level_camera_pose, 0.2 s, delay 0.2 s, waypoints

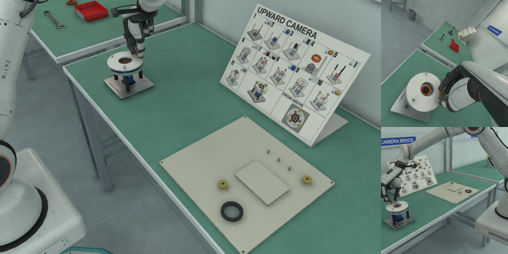R -187 599 1047, 0 100 0, -47 0 88, 13, tips 20 48 177, 34 83 178, 8 83 178, -14 57 86, -30 57 77. Camera 720, 0 68 73, 100 0 0
R453650512500600500453500588013t500500500i500500500m500500500r500500500l500500500

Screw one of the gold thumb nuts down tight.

R453650512500600500484500599000t508542482i496480492m499481491r500501495l500502496
